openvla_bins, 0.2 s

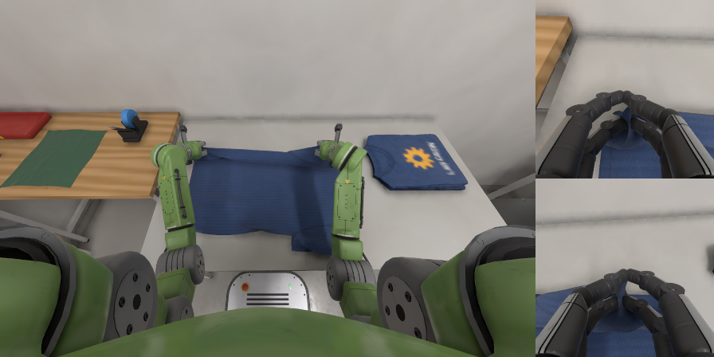R 231 -127 757, 3 -30 95, 100 4 -3, 0, tips 19 -1 147, 18 8 148, -18 2 146, -18 -14 145. L -293 -133 799, -1 -29 96, 100 -2 1, 0, tips 18 2 147, 18 -7 148, -18 -3 146, -18 13 146. Base. Head 0 58. Camera 677, 0 -53 -85

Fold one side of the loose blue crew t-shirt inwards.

128 114 128 141 131 132 0 128 128 128 128 128 128 128 128 128 128 128 128 128 119 129 142 128 128 0 128 128 128 128 128 128 128 128 128 128 128 128 128 128 128 128 128
